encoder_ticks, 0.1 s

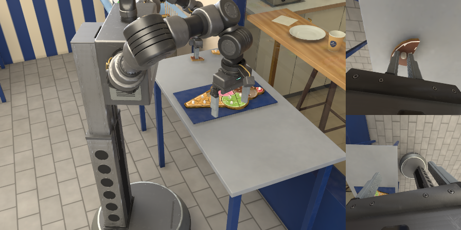R joints 157 45 -136 117 -80 41 -163, 410 -379 1285, 0 0 -100, -77 -64 0, 110. L joints 89 88 -124 83 -55 4 -78, 292 696 877, 0 0 -100, 28 -96 0, 20. Torso joints 826. Base. Camera 317 -1295 1945, -7 79 -61, 100 7 -3
3838,2562,500,3377,1140,2518,194,110,3056,3052,640,2993,1419,2094,1166,20,826,0,0,2048

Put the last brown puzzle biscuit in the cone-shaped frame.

3838,2562,500,3377,1140,2518,194,110,3055,3052,639,2992,1421,2094,1166,12,826,0,0,2048
